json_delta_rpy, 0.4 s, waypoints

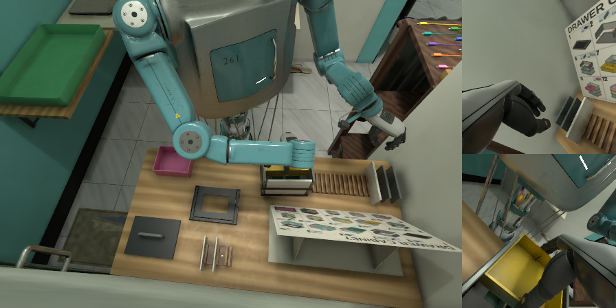R 329 53 129, 3 2 -100, -90 44 -2, 96, tips 14 -16 121, 22 109 123, 4 107 126. L 458 309 214, 17 19 -97, -77 -58 -25, 16, tips 15 -31 124, 21 -62 125, 4 -62 125. Base. Camera 635 -239 878, -46 14 -88, 40 91 -6

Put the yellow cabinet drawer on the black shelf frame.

{"right": {"position": {"x": 0.7, "y": 2.8, "z": -5.7}, "rotation": {"roll": -2.1, "pitch": 0.9, "yaw": 0.0}, "grip": 0.98, "thumb": {"thumb_x": -1.3, "thumb_y": 14.6, "thumb_z": 3.3}, "index": {"index_x": -1.0, "index_y": -18.0, "index_z": 5.0}, "middle": {"middle_x": -0.1, "middle_y": -9.0, "middle_z": 1.3}}, "left": {"position": {"x": 0.0, "y": 0.2, "z": -0.1}, "thumb": {"thumb_x": 0.1, "thumb_y": 0.2, "thumb_z": 0.0}, "index": {"index_x": 0.0, "index_y": 0.0, "index_z": -0.7}, "middle": {"middle_x": 0.0, "middle_y": -0.2, "middle_z": 0.1}}}
